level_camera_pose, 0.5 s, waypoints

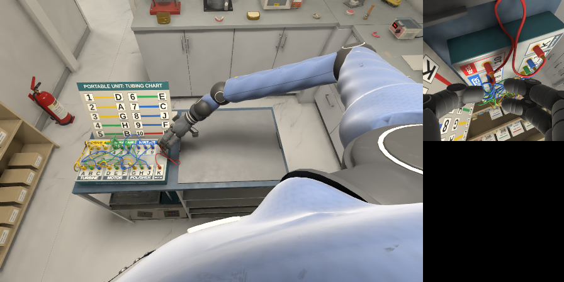R -228 789 483, -75 63 -21, -7 -39 -92, 25, tips 0 -24 159, 15 23 160, -15 23 160. Base. Head -25 58. Camera 905, 0 85 52, 100 0 0
R443697371425563479493461408025t500500500i500500500m500500500 B500500500 E500500

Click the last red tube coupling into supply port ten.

R445695371426563479493460408024m500499500 E505499
